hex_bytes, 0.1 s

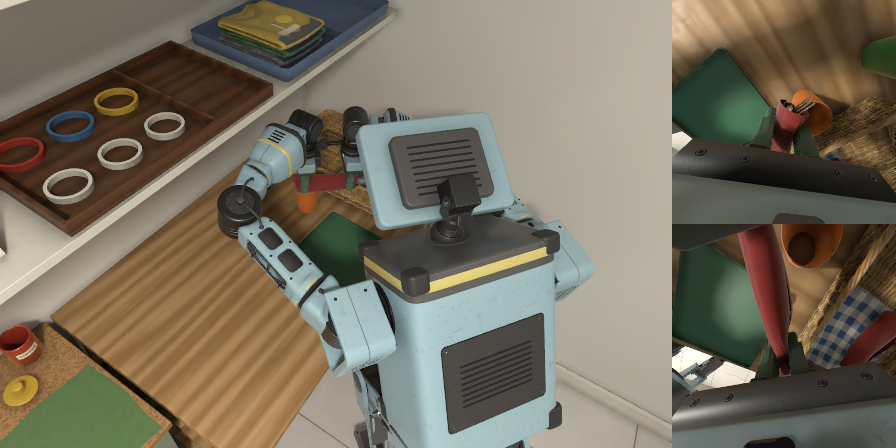R 101 912 991, 0 100 -1, -15 1 99, 13. L -30 913 975, 0 100 0, -16 0 99, 23. Base. Camera 1867, 5 74 67, 100 -7 0

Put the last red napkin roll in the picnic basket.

800800800800800800E4F800800800800800800CCF87B74C77A
